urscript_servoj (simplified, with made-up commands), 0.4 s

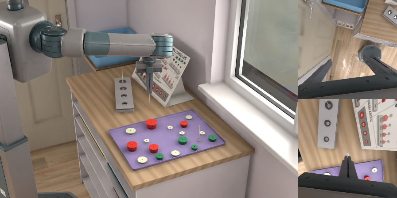R joints 86 47 -109 104 -98 69 10, 576 -283 130, 0 0 -100, 75 -66 0, 2. L joints 23 100 -7 117 106 -100 26, 385 546 435, 0 0 -100, 0 -100 0, 128. Torso joints 883. Base. Camera -868 -1659 1238, 63 60 -50, 69 -73 -1
right: servoj([1.5007, 0.8256, -1.9090, 1.8105, -1.7185, 1.2026, 0.1712])
right: rq_move(252)
left: servoj([0.4098, 1.7499, -0.1256, 2.0493, 1.8541, -1.7468, 0.4562])
left: rq_move(0)
set_torso([0.883])
set_base([0.000, 0.000, 0.0000])

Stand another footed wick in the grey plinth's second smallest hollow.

right: servoj([1.5020, 0.5987, -1.8908, 1.8048, -1.7175, 1.2299, 0.3899])
right: rq_move(255)
left: servoj([0.4147, 1.7501, -0.1309, 2.0498, 1.8542, -1.7459, 0.4558])
set_base([0.000, 0.000, 0.0004])
